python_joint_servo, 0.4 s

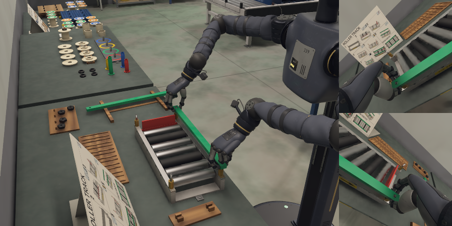R joints 81 59 -101 113 44 -54 65, 539 -230 108, 0 0 -100, 99 13 0, 19, tips 15 30 125, 24 64 125, 7 64 126, -10 42 56, -22 41 51. L joints 75 53 -97 125 34 -77 89, 484 191 106, 0 0 -100, -99 -13 0, 19, tips 15 -30 125, 24 -64 126, 7 -64 125, -10 -43 56, -22 -42 50. Torso joints 770. Base. Camera 853 1078 830, -18 -85 -49, -98 22 -2
right.servo_j([1.413, 1.025, -1.756, 1.976, 0.766, -0.943, 1.126])
right.gripper.move(0.019)
right.move_thumb(0.015, 0.030, 0.125)
right.move_index(0.024, 0.064, 0.125)
right.move_middle(0.007, 0.064, 0.126)
right.move_ring(-0.010, 0.042, 0.056)
right.move_little(-0.022, 0.041, 0.051)
left.servo_j([1.311, 0.933, -1.695, 2.180, 0.589, -1.338, 1.557])
left.gripper.move(0.019)
left.move_thumb(0.015, -0.030, 0.125)
left.move_index(0.024, -0.064, 0.126)
left.move_middle(0.007, -0.064, 0.125)
left.move_ring(-0.010, -0.043, 0.056)
left.move_little(-0.022, -0.042, 0.050)
torso.move(0.770)
base.move(0.000, 0.000, 0.000)

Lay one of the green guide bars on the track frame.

right.servo_j([1.400, 1.021, -1.757, 1.967, 0.753, -0.934, 1.131])
right.gripper.move(0.004)
right.move_thumb(0.016, 0.045, 0.121)
right.move_index(0.023, 0.058, 0.124)
right.move_middle(0.006, 0.056, 0.123)
right.move_ring(-0.011, 0.042, 0.056)
right.move_little(-0.021, 0.041, 0.051)
left.servo_j([1.299, 0.929, -1.700, 2.175, 0.573, -1.333, 1.563])
left.gripper.move(0.004)
left.move_thumb(0.017, -0.045, 0.120)
left.move_index(0.022, -0.055, 0.123)
left.move_middle(0.006, -0.058, 0.123)
left.move_ring(-0.010, -0.044, 0.056)
